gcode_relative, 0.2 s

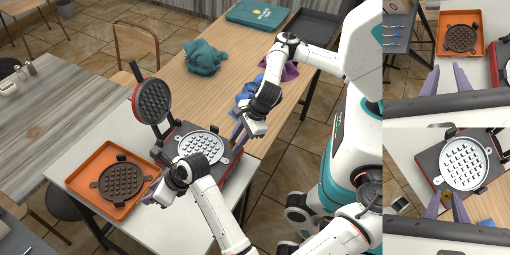R 437 12 927, 31 8 -95, 62 -77 14, 28. L 608 324 983, 57 -1 -82, -3 -100 0, 37. Base. Camera 298 689 1770, 27 -61 -74, -93 -37 -4

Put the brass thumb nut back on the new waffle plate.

T1 G91 G1 X6.3 Y16.4 Z-0.1 A-1.8 B6.9 C1.6 S0.1
